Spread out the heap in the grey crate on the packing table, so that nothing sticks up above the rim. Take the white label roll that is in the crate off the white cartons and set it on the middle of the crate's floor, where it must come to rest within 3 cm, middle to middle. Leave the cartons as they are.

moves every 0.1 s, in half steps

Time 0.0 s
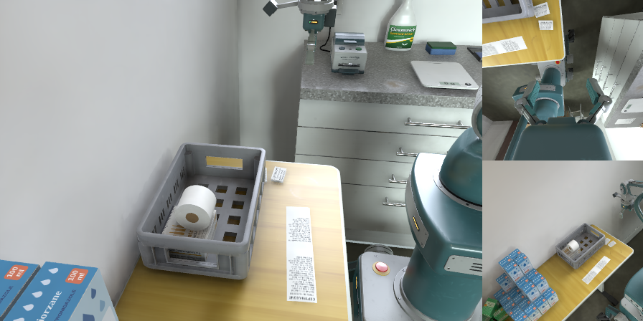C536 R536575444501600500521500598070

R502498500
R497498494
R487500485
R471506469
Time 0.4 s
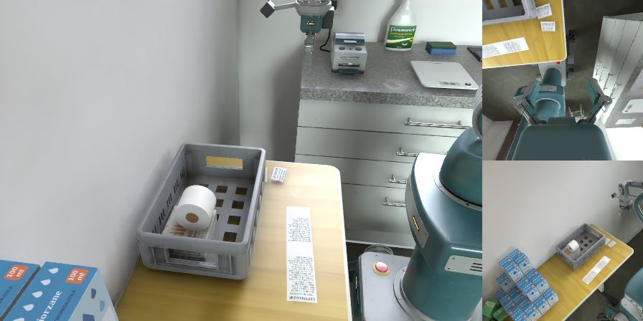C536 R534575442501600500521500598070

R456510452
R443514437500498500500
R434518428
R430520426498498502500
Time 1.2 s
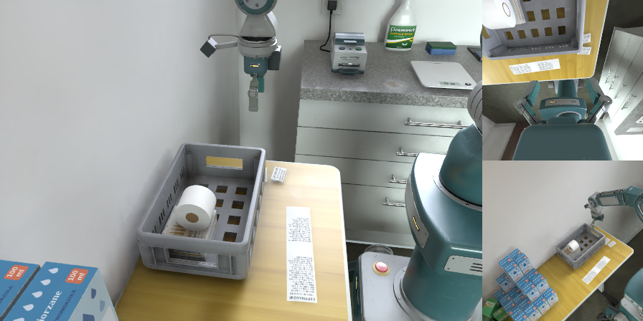C536 R505585410501600501518499598070

R430526426498496502500
R430530428
R432534428
R434538430498498502500
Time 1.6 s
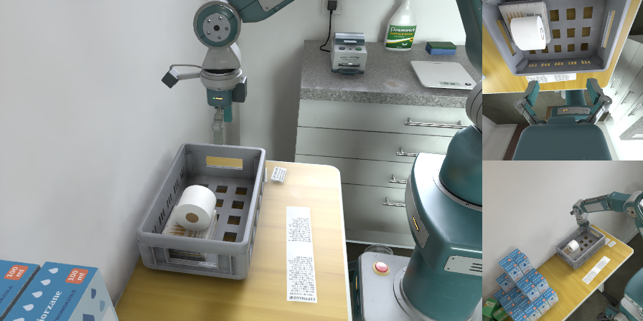C536 R489593393501600500517499599070

R436544432
R445550441
R456556452
R471550469
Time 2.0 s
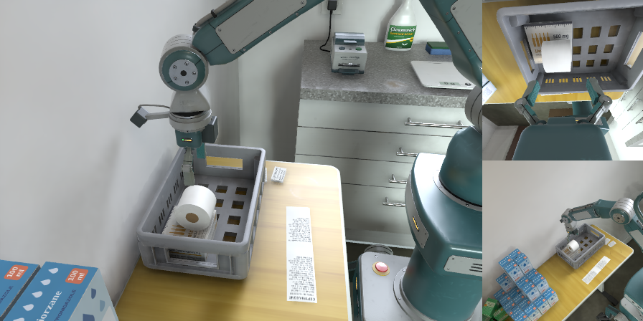C536 R478605381501600500516500599070

R485538487
R496520498
R500506502
R502498502
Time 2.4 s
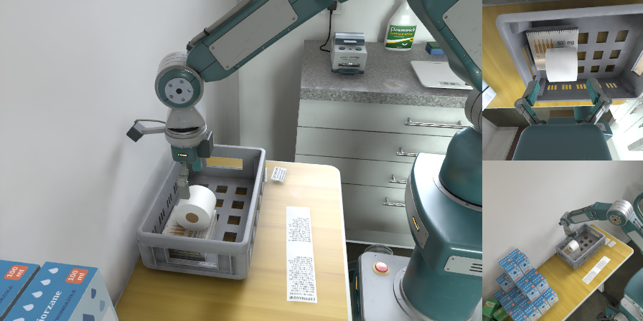C536 R477609379500600500516500599070

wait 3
R504496502
R504494502
R504492502
R504494502
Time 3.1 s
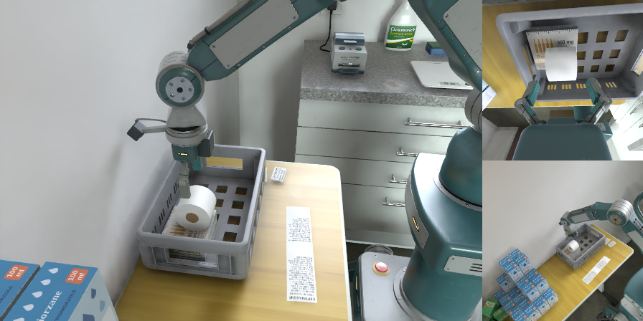C536 R477609380500600500516500599070

hold
hold
R502502500
R502510500
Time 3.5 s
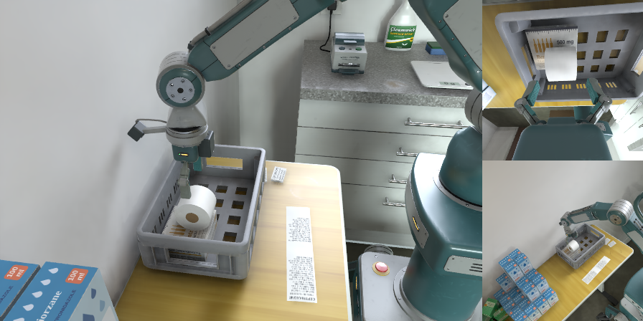C536 R477610380500600500516500599070

R502522498500498500500
R502530498
R502532498
R502530500
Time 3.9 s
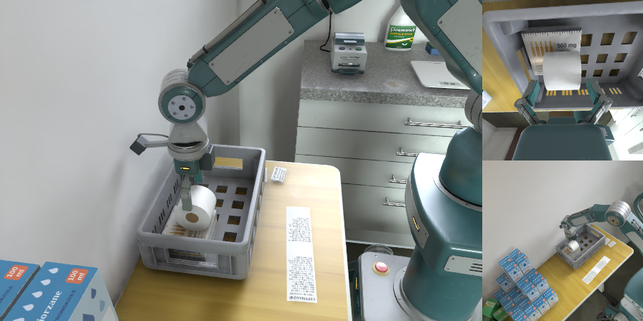C536 R477617379500600500515500599070

R502522502
R502514502
hold
hold
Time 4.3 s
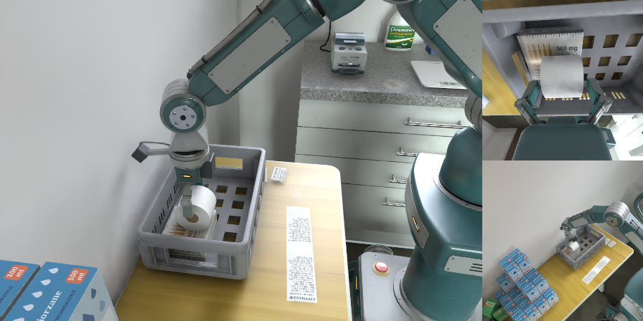C536 R477620379500600500515500599070

R502496502500500502460
R502498502500500500460
R502496500500500500460
R502496500500500500460
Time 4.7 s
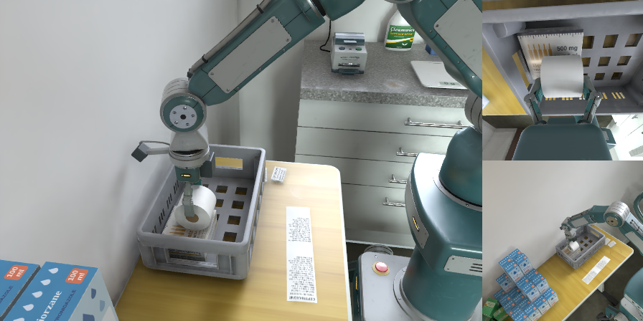C536 R477620379500600500515500599054

R502500500500500500490
R502498502500500500490
R502498502500500500490
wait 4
R504490502
R504482504
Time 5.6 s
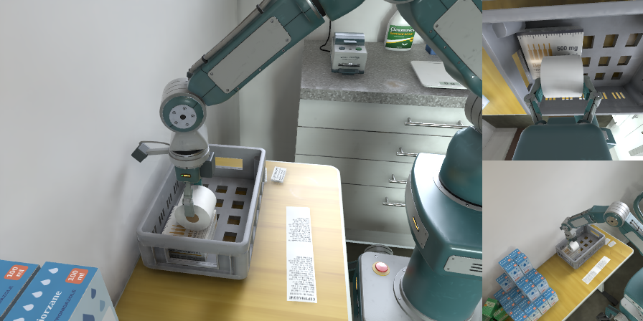C536 R477619379500600500515500599054

R507474515
R511472529
R520480548
R523490558502502502500
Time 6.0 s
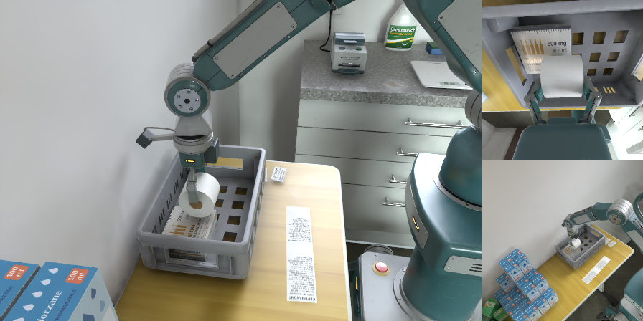C536 R479615385500600500515500599054

R521496556
R520496548
R515498533
R510498521
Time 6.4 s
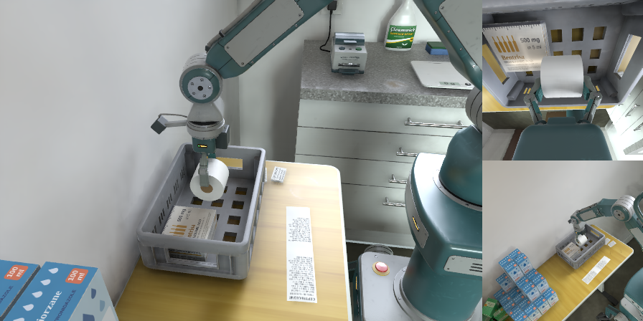C536 R483615395499600500516500599054

R505496510
hold
hold
hold
R502504502
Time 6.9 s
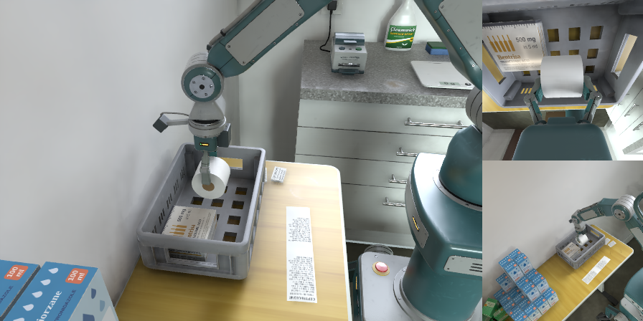C536 R483615397499600501516500599054

R502512502
R502524502
R502534500
R502542500
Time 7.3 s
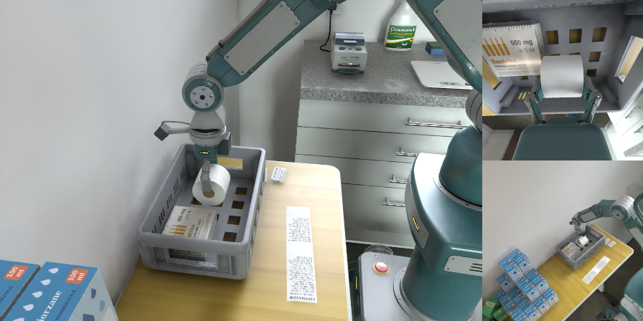C536 R483621397500600501516500599054

R500542500
R502534502
R502522502
R502514500
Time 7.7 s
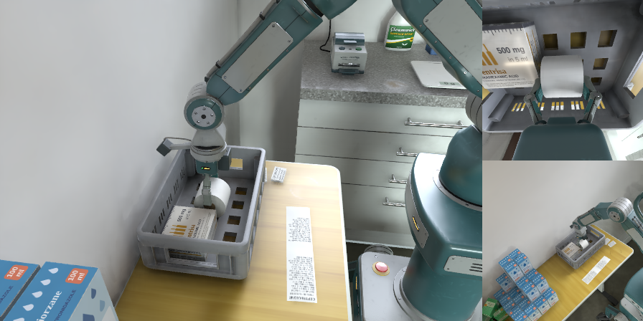C536 R483630397500600501516500599054

R502508500
hold
hold
R502496500
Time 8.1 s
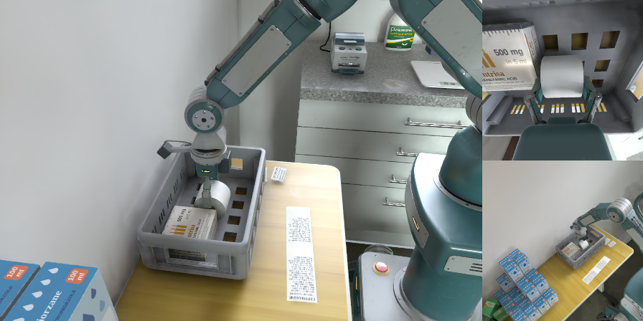C536 R483631396499600500516500599054

hold
hold
R502496502
R502496502500500500514
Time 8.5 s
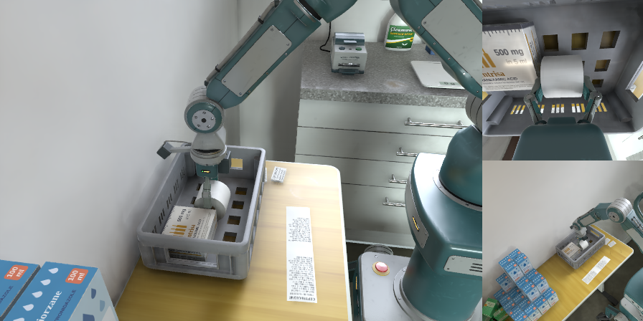C536 R483631396499600500516500599054

R502498502500500500509
hold
hold
hold
R502490502
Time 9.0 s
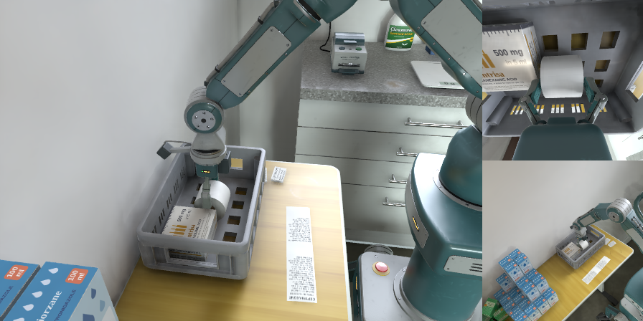C536 R483631396500600501516500599063

R502480502
R502464500
R502446500500500500507
R504428502
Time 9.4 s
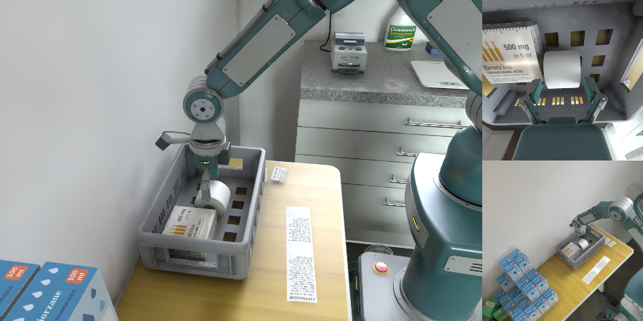C536 R483624396500600501516499599064

R502414502
R502416500
R502428500
R502446502
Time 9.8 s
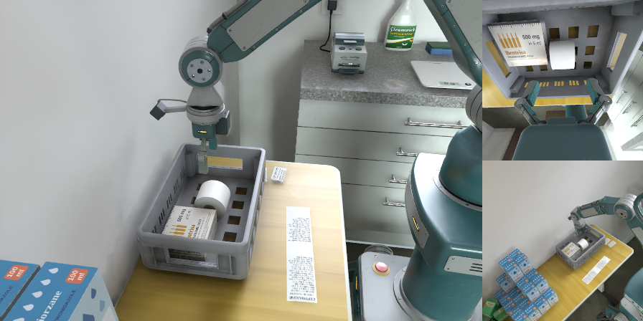C536 R483607396499600501516499599070

R502464502
R502480502
hold
hold
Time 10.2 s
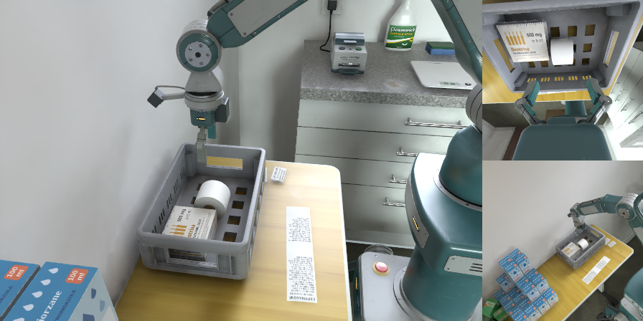C536 R483602397500600501516499599070

hold
R504496500
hold
hold
hold
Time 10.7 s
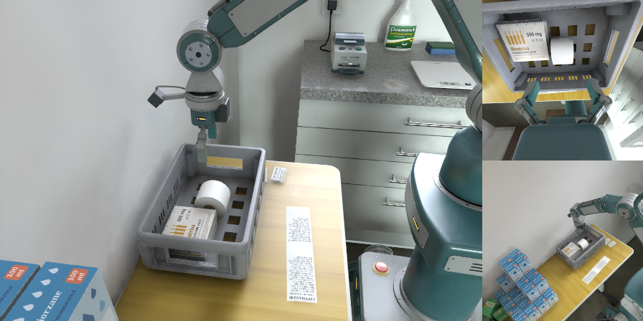C536 R483602396500600501516499599070

hold
hold
hold
hold
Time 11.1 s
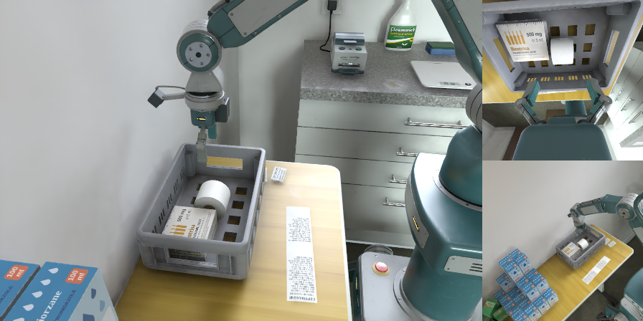C536 R483602396500600501516499599070

hold
